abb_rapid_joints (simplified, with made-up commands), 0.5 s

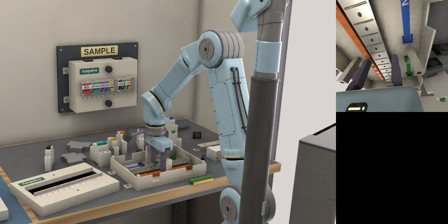R joints 19 17 9 118 -17 52 85, 464 -80 34, 1 0 -100, 96 -28 1, 49. Torso joints 391. Base. Camera -511 980 621, 63 -72 -28, -75 -66 4
MoveAbsJ [18.9,17.2,9.1,118.2,-17.3,51.8,85.1], v10, fine, tool0;
g_MoveTo 49.2;
Set_torso [391.4];
Set_base [0.0,0.0,0.0];

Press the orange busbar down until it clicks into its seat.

MoveAbsJ [18.0,19.8,8.5,119.7,-17.1,47.5,87.1], v30, fine, tool0;
Set_base [0.0,0.1,0.0];
